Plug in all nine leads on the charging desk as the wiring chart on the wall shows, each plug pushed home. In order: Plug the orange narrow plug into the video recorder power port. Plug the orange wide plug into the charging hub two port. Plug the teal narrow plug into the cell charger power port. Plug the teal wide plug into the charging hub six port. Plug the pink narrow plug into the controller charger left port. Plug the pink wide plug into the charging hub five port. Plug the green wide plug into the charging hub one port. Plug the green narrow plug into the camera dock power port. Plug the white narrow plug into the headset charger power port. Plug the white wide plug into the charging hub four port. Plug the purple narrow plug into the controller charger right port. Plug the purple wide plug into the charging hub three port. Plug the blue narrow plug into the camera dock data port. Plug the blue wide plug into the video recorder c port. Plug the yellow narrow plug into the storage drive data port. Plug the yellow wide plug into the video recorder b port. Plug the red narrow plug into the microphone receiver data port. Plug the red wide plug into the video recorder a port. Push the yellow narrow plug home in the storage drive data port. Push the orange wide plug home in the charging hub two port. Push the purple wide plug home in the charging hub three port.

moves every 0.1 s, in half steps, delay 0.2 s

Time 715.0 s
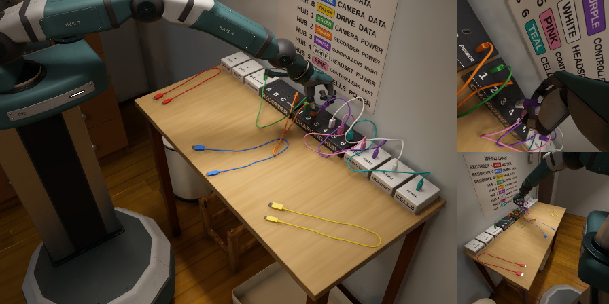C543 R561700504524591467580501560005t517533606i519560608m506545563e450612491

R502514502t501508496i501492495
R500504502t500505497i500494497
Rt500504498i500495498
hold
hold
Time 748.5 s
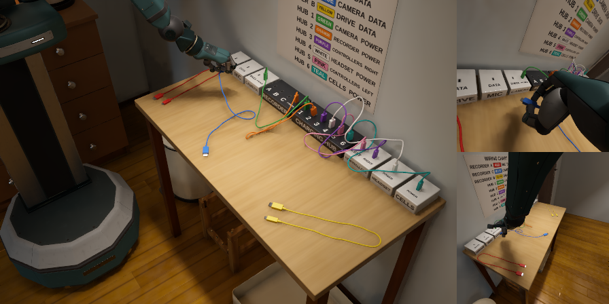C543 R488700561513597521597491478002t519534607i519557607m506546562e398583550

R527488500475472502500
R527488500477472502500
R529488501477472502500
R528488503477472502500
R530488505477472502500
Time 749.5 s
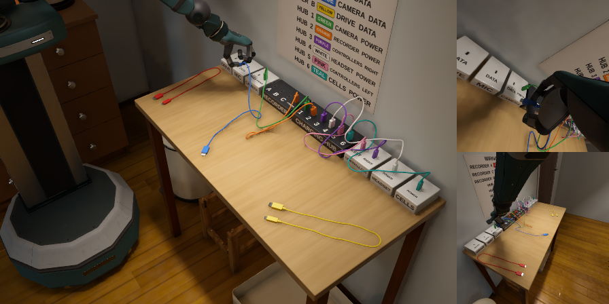C543 R504694561510598481594497533002t518534607i519557607m506546562e401591553

R540502530479470493500t501511495i502489493
R545510536482472491500t501513494i502488492
R543532535483476492500t501514493i502486491
R537552532489482493500t502516491i498485490
R524556520495490495500t502517490i499484489
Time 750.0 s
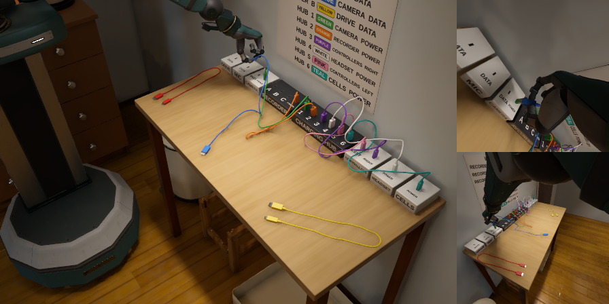C543 R515697568522592467583500556002t517534607i523557607m506546562e404606557

R512546511i503484489
R505524505t502515492i503486491
R501508502t501511495i502489493
R500500500t500507496i501492495
hold
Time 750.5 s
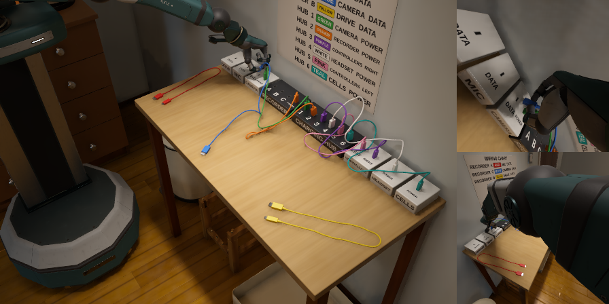C543 R519706571525591466580500560002t518534607i520557608m506546562e405621558

Rt501507497
hold
R500504498504506499500
R503512495515516499500
R506516493516520500500i501493496
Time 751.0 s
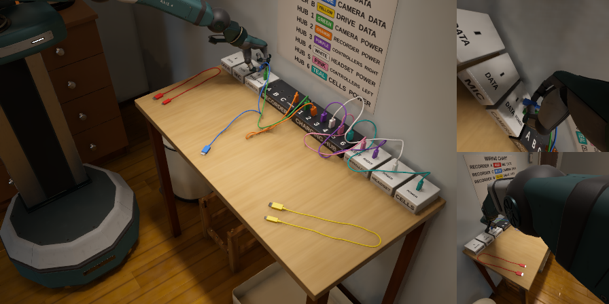C543 R519706571525591467581499559003t518534607i518557607m506546562e405621558

R503514497510512500500t500507497
R500510500
R498508501
R497506503
hold
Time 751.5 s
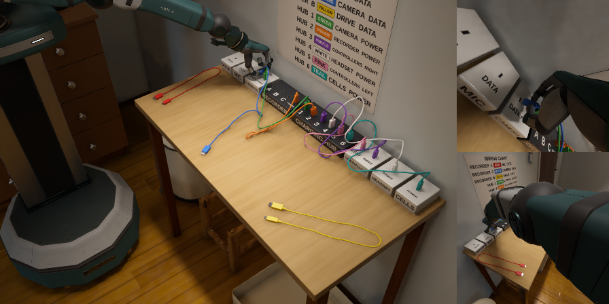C543 R519710570522594472586495551003t518534607i518557607m506546562e404626557

R495502505t501508496i502492495
R495502505500498500500t501509496i502491495
R494502507t501511495i502490494
R492504508t501512494i502488492
R491506510t502514494i503487492
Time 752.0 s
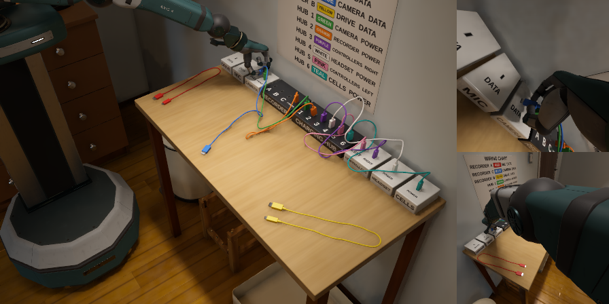C543 R519710571523593473586494551002t517534607i519557607m506546562e404624558

R491506512500498502500t502514493i502486491
R489508512t502515492i501487492
R489510512500498500500
R491512510
hold
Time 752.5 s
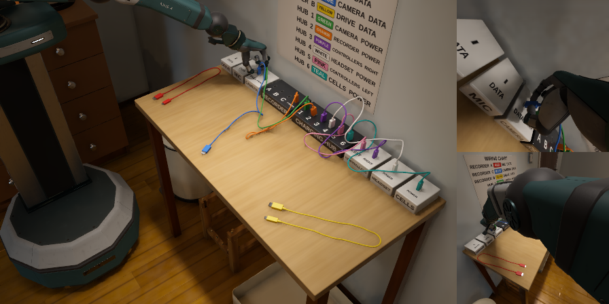C543 R517710574523593473585494552002t516534606i521557608m506546562e405621559

hold
R496508501
hold
hold
hold
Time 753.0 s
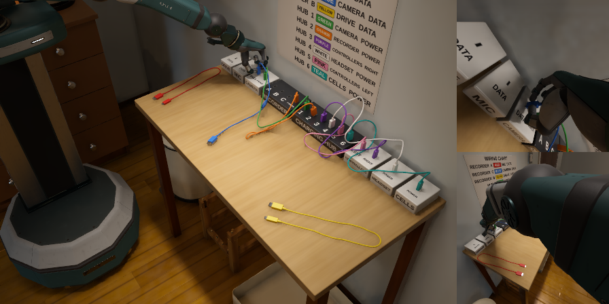C543 R517710575523593473585494552002t515535606i521557608m506546562e405620559

hold
hold
R496510501
R494514500
R494516500
R494518499
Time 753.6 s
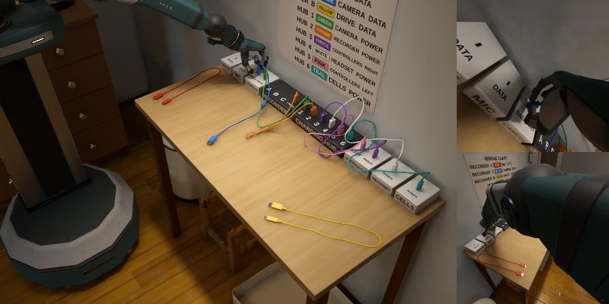C543 R517710574524593473585494552002t515535606i521557608m506546562e404620559

R494522499
R494524499
R494524499
R494524499
hold
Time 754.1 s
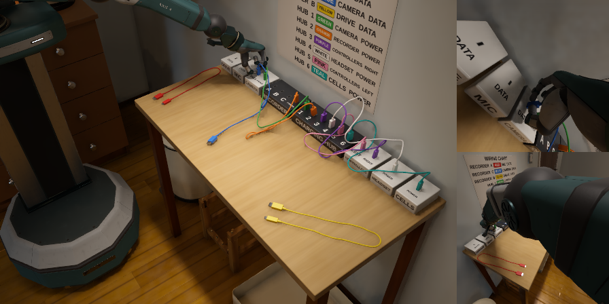C543 R517711574524593473585493552002t514535606i522558608m506546562e404622559

hold
hold
hold
hold
R496510499
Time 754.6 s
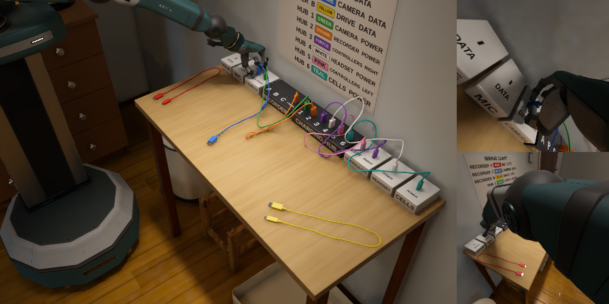C543 R517711574524593473585493552002t514535606i522558608m506546562e404622559

R500500500
R500500500
hold
R498500500t504511495i499489494
Rt503506497i498493496
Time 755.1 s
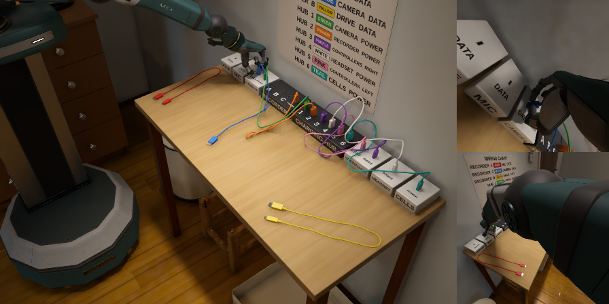C543 R517711574523594473585494552002t515535606i522557608m506546562e404622559

hold
Rt503508496i500492495
Ri501491495m500499501
R498498501t503505498i501496497m500498503
R497496505t502498500i500504498m500499506
